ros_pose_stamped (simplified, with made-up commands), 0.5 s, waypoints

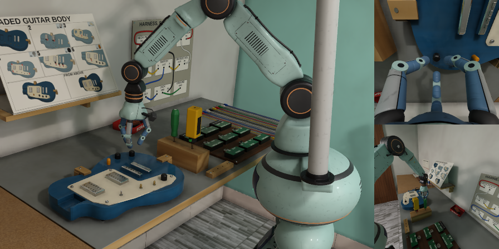R 506 21 53, 0 0 -100, 82 57 0, 34, tips 0 -25 147, 22 13 147, -22 12 147. Base. Camera 53 1299 626, 19 -92 -34, -97 -23 7
pose: {position: {x: 0.5065, y: 0.0209, z: 0.0535}, orientation: {x: 0.465, y: 0.885, z: 0.002, w: 0.001}}
gripper: {position: 0.0343}
thumb: {thumb_x: 0.0000, thumb_y: -0.0251, thumb_z: 0.1469}
index: {index_x: 0.0220, index_y: 0.0128, index_z: 0.1465}
middle: {middle_x: -0.0216, middle_y: 0.0125, middle_z: 0.1467}
base: {forward: 0.0000, left: 0.0000, turn_left: 0.000}

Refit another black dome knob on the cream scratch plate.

pose: {position: {x: 0.5079, y: 0.0202, z: 0.0192}, orientation: {x: 0.461, y: 0.887, z: 0.002, w: 0.001}}
gripper: {position: 0.0154}
thumb: {thumb_x: 0.0000, thumb_y: -0.0138, thumb_z: 0.1469}
index: {index_x: 0.0150, index_y: 0.0081, index_z: 0.1466}
middle: {middle_x: -0.0128, middle_y: 0.0072, middle_z: 0.1469}
base: {forward: 0.0001, left: 0.0000, turn_left: 0.000}
